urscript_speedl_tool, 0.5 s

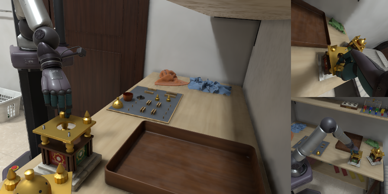R -232 303 589, 0 100 0, 54 0 -84, 8, tips 9 31 125, 21 63 126, 6 45 70, -10 40 63, -22 40 56. Camera 472, 3 37 93, 100 -8 0

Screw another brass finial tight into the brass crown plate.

speedl(in_tool([0.000, 0.000, 0.000, 0.00, 0.00, 0.00]), a=5)
rq_move(217)
set_thumb([-0.002, -0.035, 0.007])
set_index([-0.009, 0.036, 0.007])
set_middle([0.000, 0.000, 0.000])
set_ring([0.000, 0.000, 0.000])
set_little([0.000, 0.000, 0.000])
